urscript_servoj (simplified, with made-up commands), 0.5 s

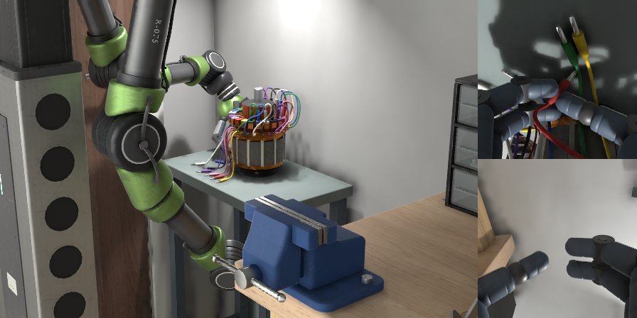R joints 4 -22 62 -141 -57 66, 391 -283 -1, 100 7 0, -7 100 1, 14, tips 0 -16 130, 12 15 131, -12 15 131. L joints 19 14 73 41 -77 136, 530 270 22, -24 -31 -92, 88 -47 -7, 0, tips 0 7 129, 12 -8 131, -12 -3 130. Torso joints 665. Base. Camera -619 -1354 672, 55 77 -32, 81 -59 -1
right: servoj([0.0773, -0.3894, 1.0844, -2.4611, -0.9914, 1.1597])
right: rq_move(226)
right: set_thumb([0.000, -0.016, 0.130])
right: set_index([0.012, 0.015, 0.131])
right: set_middle([-0.012, 0.015, 0.131])
left: servoj([0.3307, 0.2426, 1.2659, 0.7099, -1.3358, 2.3727])
left: rq_move(255)
left: set_thumb([0.000, 0.007, 0.129])
left: set_index([0.012, -0.008, 0.131])
left: set_middle([-0.012, -0.003, 0.130])
set_torso([0.665])
set_base([0.000, 0.000, 0.0000])

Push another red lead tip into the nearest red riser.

left: servoj([0.3026, 0.2018, 1.4099, 0.5136, -1.2702, 2.5788])
left: set_thumb([0.000, 0.004, 0.127])
left: set_index([0.012, -0.004, 0.130])
left: set_middle([-0.012, -0.002, 0.129])
set_base([0.000, 0.000, 0.0001])
